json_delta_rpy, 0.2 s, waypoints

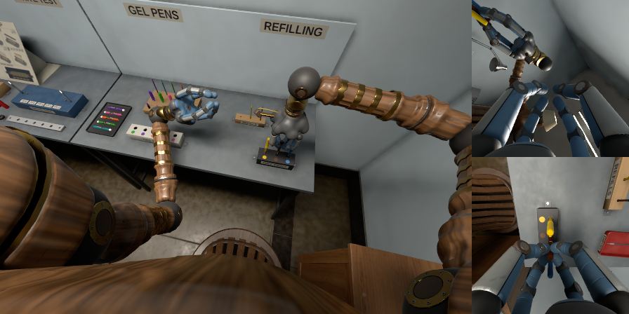R 541 -71 144, 0 0 -100, 70 -71 0, 8, tips 0 -14 178, 14 -1 178, 0 14 179, -14 0 178. L 560 203 292, 0 -87 50, 100 0 -1, 22, tips 0 21 179, 21 0 179, 0 -21 179, -21 0 178. Camera 101 14 772, 47 10 -88, 22 -98 0

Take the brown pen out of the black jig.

{"right": {"position": {"x": -0.1, "y": 0.8, "z": 4.8}, "grip": 0.00, "thumb": {"thumb_x": 0.0, "thumb_y": 6.6, "thumb_z": -3.9}, "index": {"index_x": -10.2, "index_y": 0.3, "index_z": -5.6}, "middle": {"middle_x": 0.0, "middle_y": -10.8, "middle_z": -6.0}, "ring": {"ring_x": 10.3, "ring_y": 0.0, "ring_z": -5.6}}, "left": {"position": {"x": -0.1, "y": 0.1, "z": 0.0}, "thumb": {"thumb_x": 0.0, "thumb_y": 0.1, "thumb_z": 0.0}, "index": {"index_x": -0.2, "index_y": -0.3, "index_z": 0.1}, "middle": {"middle_x": 0.1, "middle_y": 0.0, "middle_z": -0.1}, "ring": {"ring_x": -0.4, "ring_y": 0.7, "ring_z": 0.0}}}
